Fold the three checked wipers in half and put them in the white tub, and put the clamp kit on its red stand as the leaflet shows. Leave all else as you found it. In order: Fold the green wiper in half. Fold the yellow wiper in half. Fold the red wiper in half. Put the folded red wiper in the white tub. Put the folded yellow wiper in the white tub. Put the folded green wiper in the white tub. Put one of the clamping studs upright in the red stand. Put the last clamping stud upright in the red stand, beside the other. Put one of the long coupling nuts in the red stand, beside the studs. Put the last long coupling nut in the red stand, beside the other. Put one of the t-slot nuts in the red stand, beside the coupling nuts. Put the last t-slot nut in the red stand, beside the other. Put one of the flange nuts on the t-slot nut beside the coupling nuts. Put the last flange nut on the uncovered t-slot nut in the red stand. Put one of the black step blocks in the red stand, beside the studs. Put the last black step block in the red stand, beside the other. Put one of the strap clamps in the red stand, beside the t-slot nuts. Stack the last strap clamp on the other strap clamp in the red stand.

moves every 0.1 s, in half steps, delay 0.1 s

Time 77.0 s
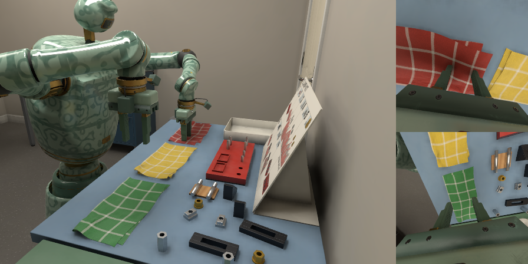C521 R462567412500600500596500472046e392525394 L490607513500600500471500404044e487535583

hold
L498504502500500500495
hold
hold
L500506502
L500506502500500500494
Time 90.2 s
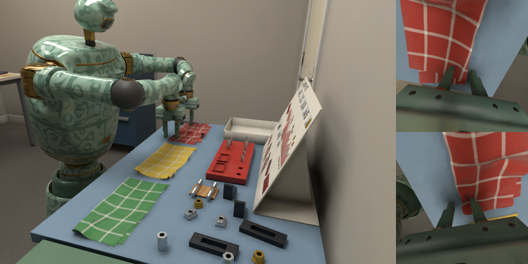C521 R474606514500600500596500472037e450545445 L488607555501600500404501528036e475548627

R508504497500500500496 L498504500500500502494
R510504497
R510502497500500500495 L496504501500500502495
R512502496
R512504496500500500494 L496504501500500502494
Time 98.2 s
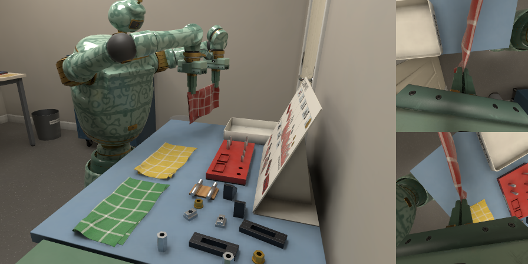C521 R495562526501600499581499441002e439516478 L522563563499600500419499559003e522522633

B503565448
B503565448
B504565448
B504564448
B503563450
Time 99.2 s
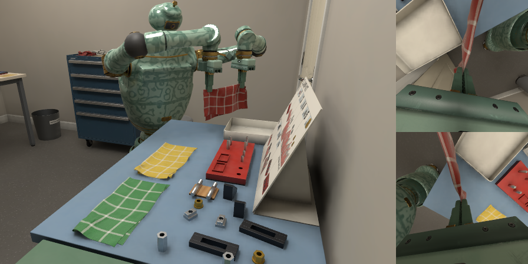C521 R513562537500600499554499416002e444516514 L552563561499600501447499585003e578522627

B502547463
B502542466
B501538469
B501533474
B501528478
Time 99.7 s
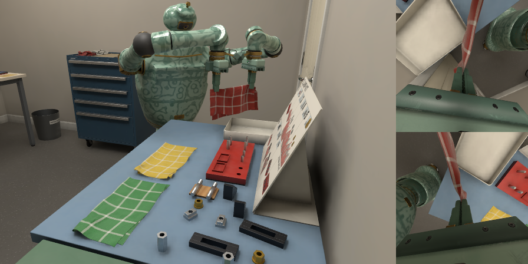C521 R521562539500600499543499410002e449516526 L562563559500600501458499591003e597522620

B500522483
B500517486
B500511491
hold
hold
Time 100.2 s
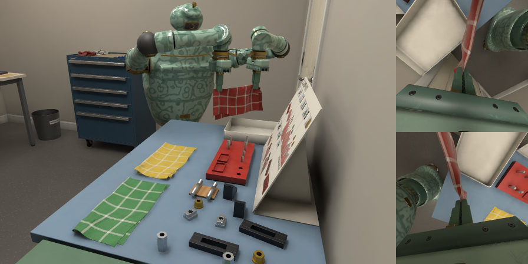C521 R524562540500600499538499407002e451516531 L566563557499600501463499593003e606522616

R497498501501500498500
hold
hold
hold
hold
hold
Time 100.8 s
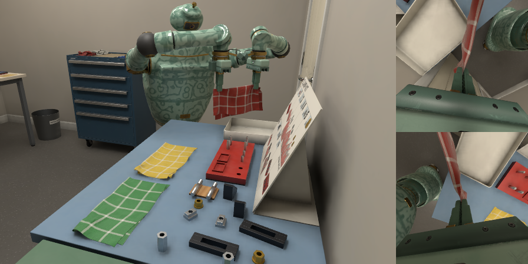C521 R524562540501600500538499407002e451516531 L566563557500600501463499593003e606522616

hold
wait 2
R502498497498504499500 L503498490498504499500
R503496490497508498500 L509496480497508498500
R505494487495510497500 L513494470495510497500
R506494485495512497500 L512494468493510496500
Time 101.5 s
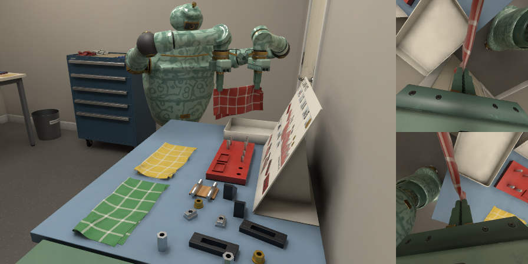C521 R524562539502600498534498406002e451516531 L567563554500600499466501594003e605523615

R509494485493512496500 L514494464493512496500
R510494483493514496500 L516494461493514496500
R511496481491514495500 L518494457491516495500
R512496479491516495500 L518496455491516495500
R512496479491516495500 L517496452490516494500
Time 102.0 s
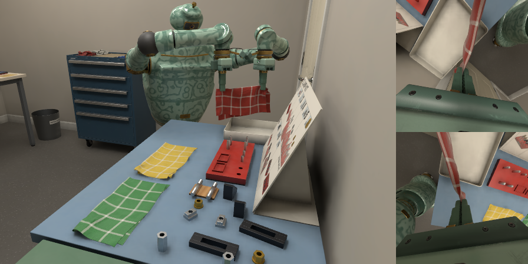C521 R527561534505600491522491403002e452515532 L571562544504600493479508597003e603524610

R513496478491516495500 L518496450490516494500
R515498479491518495500 L518496450490516494500
R515498479491518495500 L519498448490516494500
R515500479491516495500 L519500448490518494500
R516502477491518495500 L516502449490518494500
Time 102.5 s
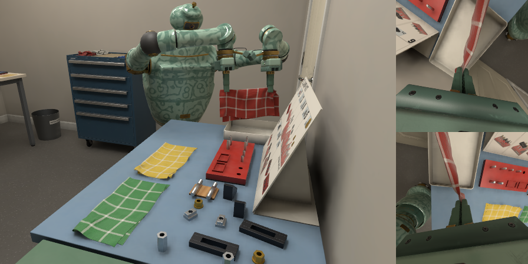C521 R531560528507598483506483402002e454515533 L576561530507599484494516598003e600528603

R517504480491518495500 L516504449490516494500
R517506480490516494500 L516504449490516494500
R517506480490516494500 L515504451490516494500
R515506479492516493500 L513504454490516494500
R516506481494516494500 L512504456490516494500
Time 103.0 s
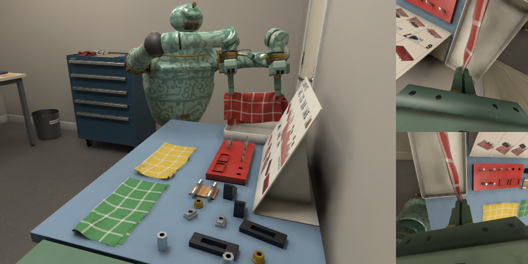C521 R536562522508596474489475404002e458516534 L581563516508597475511524597003e596534596

R515506483493514496500 L511506458491514495500
R515506483493512496500 L510506459490512497500
R514506485493512496500 L509504466490512497500
R512506488493510496500 L508504470493510496500
R511504490495508497500 L505504475495508497500
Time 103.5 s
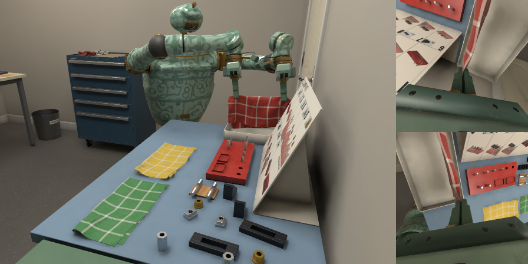C521 R540564517508594468476470407002e462518535 L584565506508594468523530593003e592538591

L502502485497506498500
R501498498498502499500
L499496502498500499500
R499498502
hold
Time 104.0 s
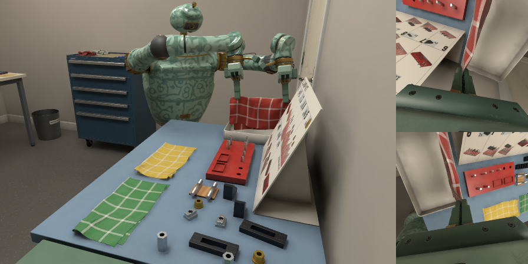C521 R541564516508594466473469409002e463519536 L584565503508594466527531591003e590539589

hold
hold
hold
hold
hold
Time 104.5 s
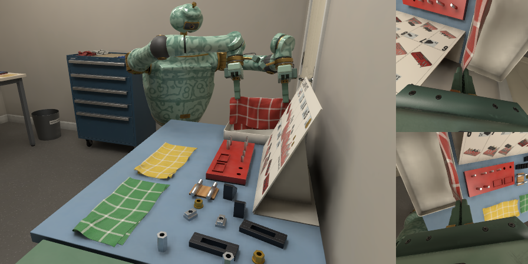C521 R541565516508594466473469409002e463519536 L584565503508594466527531591003e590539589

hold
hold
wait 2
R499500502 L500500500
R502510501 L501510498
R503522499 L503522499
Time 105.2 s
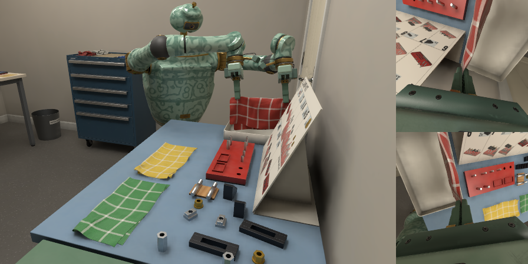C521 R541565516509594466473469409002e463519536 L585566503508594466527531591003e590539589

R504528500502500501500 L504528500
R503528502 L504528500
R503526502 L503524502
R502526504 L504524505
R503524506 L503524506
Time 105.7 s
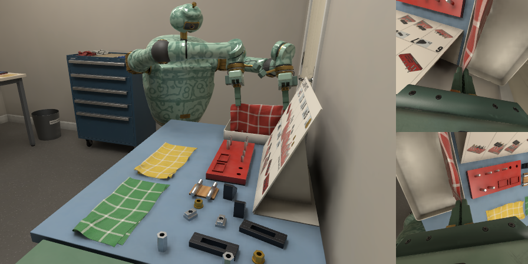C521 R542572516508594466473470409002e464523535 L586573503508594466527531591003e591543590

R504522509 L504522509
R504520514 L503520511
R502518515 L504518514
R502518515 L502518515
R504520516 L504520516
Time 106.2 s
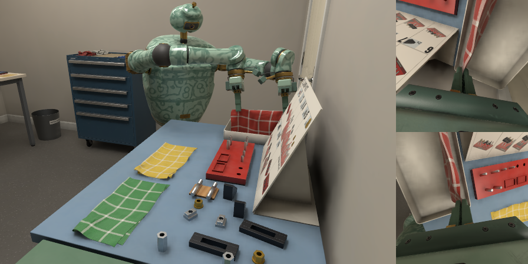C521 R543578519508594466473469409002e465526535 L587579506508594466527531591003e594547593

R503520518 L504520516
R505520519 L505520519
R506520522e512518503 L504520521
R506520522e508516502 L507518523
R506520522e510514503 L505520524
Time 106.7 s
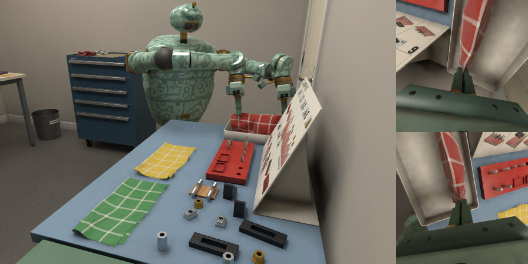C521 R545584524508594466473469409002e467529536 L588585510508594466527531591003e597550598

R506520522e511514504 L505520524
R505520524 L506522522
R505522524502500501500 L507522523
R505522524 L507520523503500499500
R505522524 L505522524
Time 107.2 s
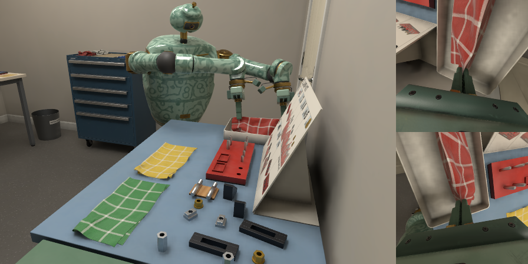C521 R546590529508594467473470408002e469533537 L590591516508594466527531591003e601554604

R505522524501500498500 L505522524
R506520522 L506520522
R507518520503500499500 L505518519502500501500
R507518520 L505518519503500499500
R504518521 L504518521
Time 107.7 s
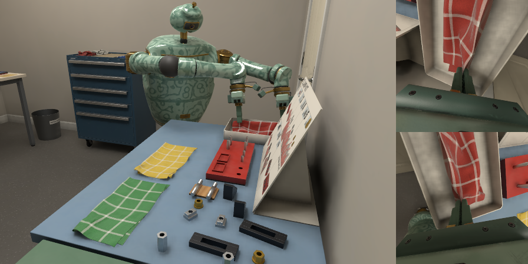C521 R548596535508594468473471408002e472537538 L592597522508594468527529592003e603556609

R504518521501500498500 L505518519
R503516518 L503516518502500501500
R502516515503500499500 L504516516503500499500
R504514514 L505514515
R505512512 L502512513503500499500
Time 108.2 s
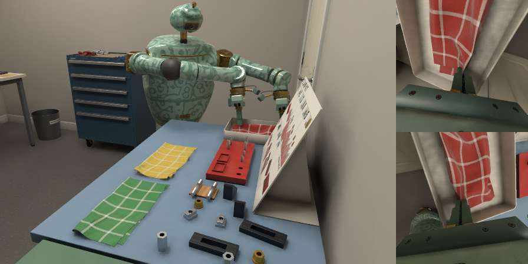C521 R549601540509595470473473408002e473540539 L593602526509595469527528592003e605558613

R503510511503500499500 L503510511
R501510510 L501508510
L501504505501500498500
hold
R499498502
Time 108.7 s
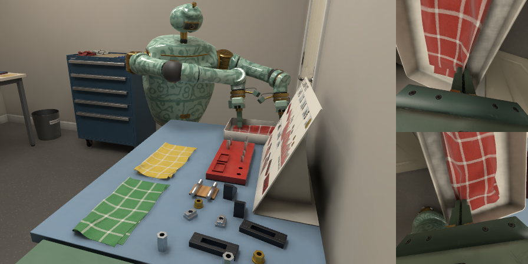C521 R550603542509595471473474407002e474542540 L594604528510595470527526593003e605559615

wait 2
R498498499500500500507 L499498502500500500507
R499496497500500500515 L497496501500500500515
R499492497 L498492499
R498490499 L498490499
R500486500 L499486502
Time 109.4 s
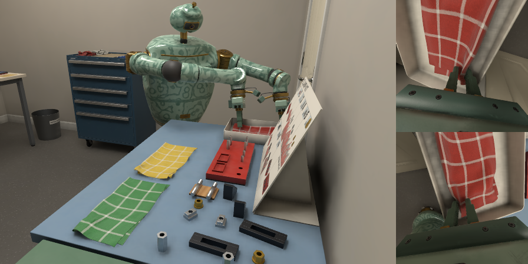C521 R550602541509595471473474407017e474542540 L593603528510595471527526593018e605559615

R499482502 L499480502
R499474502 L501474503
R499468502498502499507 L498470503500500500507
R500462504501502498500 L497462505502500501500
R499458506504500498504 L497456505504500500506
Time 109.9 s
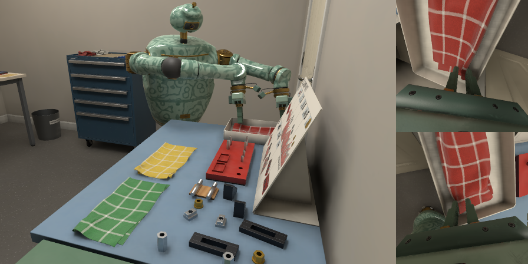C521 R550597541509595471472474407025e474538540 L593598529510595470527526593023e606556614

R497452505505500499500 L497452505505500499500
R495450504505500499504 L495450504505500499504
R495450504 L497450505504500498500
R497452505503500499500 L497454505504500498500
R498470503503500499500 L498470503
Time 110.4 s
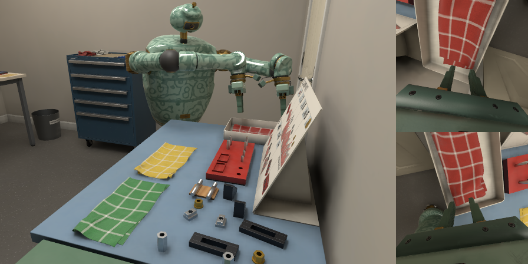C521 R549585542511596474472478407033e472531539 L593586530510596474527522594033e606549612

R499488502 L499488502
hold
hold
hold
R481496500507490504503e488506488 L493508484503498495496
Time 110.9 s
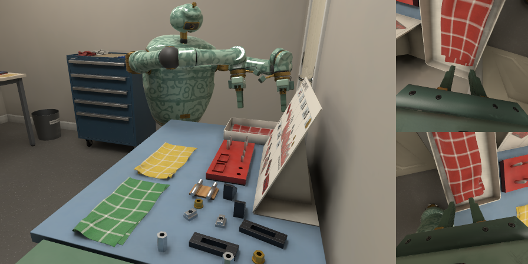C521 R549581543511596475472479406033e472529539 L593582530511596475527521594033e606547611

R464492502514482508505 L488518470503498490492
R453492500515478509500 L485524463504498486500
R455490501514478511500 L485522466504498486496
R454490503514478511500 L487522467503498488500
R454490503516478512504 L486522464503498488496
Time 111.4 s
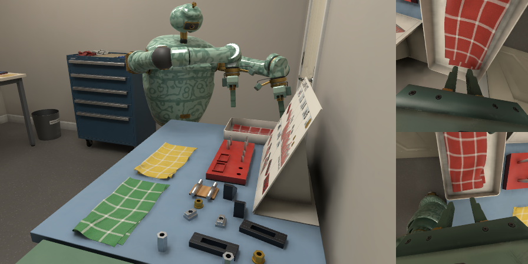C521 R539579543507599488490489401038e465528534 L590587522521596479528515595021e601548603

R455492501516478512500 L487522467504498486500
R458492501514478511500 L489522472502498485500
R463494504509476505500 L492526479
R466496506503474502500 L494528483500500496496
R469498505502474501500 L496528486500500496500
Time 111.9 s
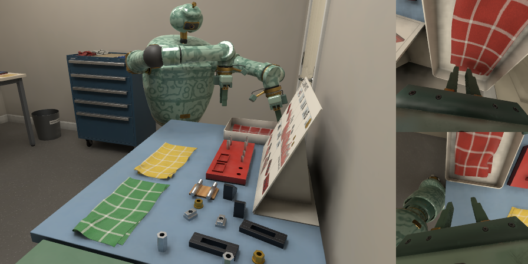C521 R528577543501600500512500401042e457527530 L587594514530594482527510596013e593551593

R472498504499474502500 L497530489
R474498505500474500500 L496532491499500497500
R474498505500476500500 L498528492499500497500
R482500503500484500500 L499518495
L500506500499500497503
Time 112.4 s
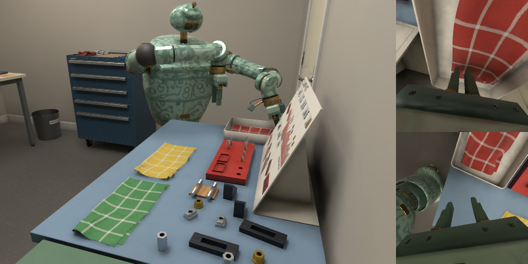C521 R521577544500600500535499406042e450525528 L587602511533593482528508596013e590555591

hold
L499498502500500500495
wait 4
L500498500
L500500500
L500502500
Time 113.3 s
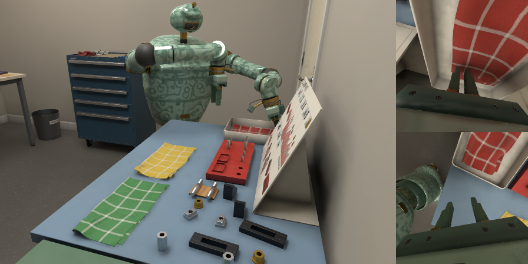C521 R521577544500600500536500407042e450525528 L586602511534592482528508596011e590555590

L502502501
hold
L500500500
L500502500
hold
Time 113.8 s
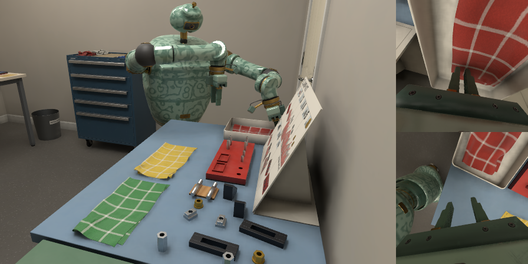C521 R521577544500600500536500407042e450525528 L587603511534593482528508596011e589556590

L502502501
hold
L500502500
hold
hold
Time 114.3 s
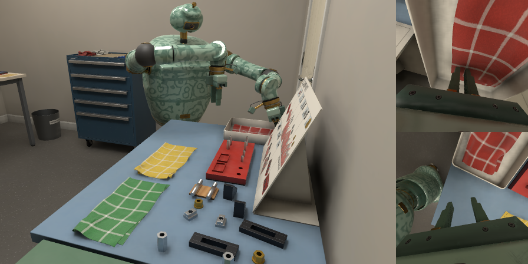C521 R521577544500600500536500407042e450525528 L587604511534592482528508596011e589556590

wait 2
L502500501
L502502501
hold
L500502500
L500502500
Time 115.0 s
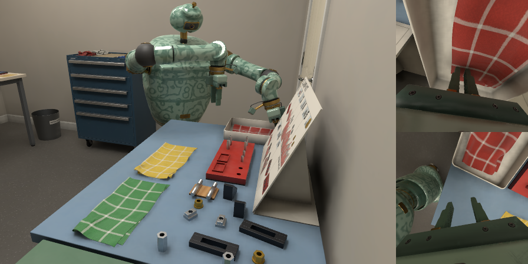C521 R521577544500600500536500407042e450525528 L587605511534592482528508596011e589556590

L500502500
L500502500
L502502501
L502502501
hold
L500504500
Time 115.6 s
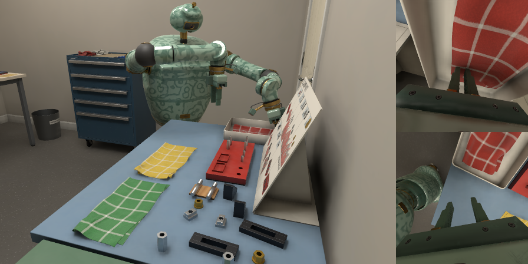C521 R521577544500600500536500407042e450525528 L588605511534592482528508596011e589557590

L502502501
L506502501
L510502503
L510502503
L508500502
L510500503
